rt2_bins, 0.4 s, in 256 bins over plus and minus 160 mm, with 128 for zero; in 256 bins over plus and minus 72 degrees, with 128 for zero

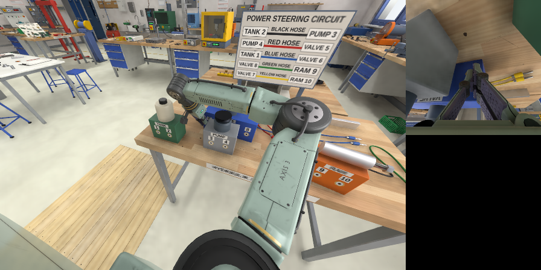R 738 227 72, 48 -19 -86, 34 94 -1, 0. Base. Head 22 42. Camera 231 31 473, 69 27 -67, 37 -93 0

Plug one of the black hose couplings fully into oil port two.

0 137 129 128 128 128 127 255 128 128 128 128 128
